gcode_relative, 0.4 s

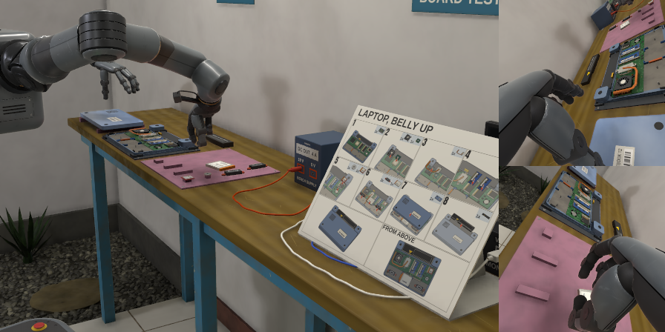R 464 -332 75, 0 2 -100, 43 90 2, 13, tips 17 26 108, 26 67 109, 6 44 75, -13 40 67. L 590 319 124, 11 -24 -96, -38 89 -26, 96, tips 17 13 122, 29 -106 123, 6 -107 125, -18 -107 121. Base. Camera -518 -1682 490, 63 73 -27, 76 -65 0

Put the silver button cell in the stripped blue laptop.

T1 G91 G1 X-15.3 Y-61.8 Z-26.5 A-0.9 B0.7 C-0.9 S12.8
